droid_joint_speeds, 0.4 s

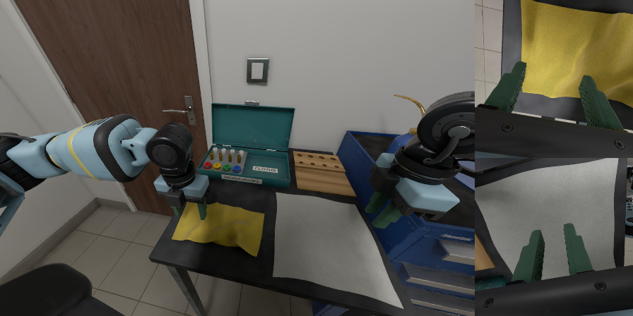R joints 147 38 -106 103 -70 85 -37, 502 -176 126, 1 1 -100, -99 -15 -1, 24. L joints 122 57 -86 126 94 -94 78, 415 238 53, 0 0 -100, 15 -99 0, 62. Torso joints 359. Base. Head 20 36. Camera 213 30 417, 76 28 -58, 34 -94 0

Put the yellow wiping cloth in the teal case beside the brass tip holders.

[0.00, 0.00, 0.00, 0.00, 0.00, 0.00, 0.00, 0.78, 0.05, 0.13, -0.05, -0.08, 0.01, 0.01, -0.20, 0.44, 0.000, 0.000, 0.000, 0.000, 0.00, 0.00]
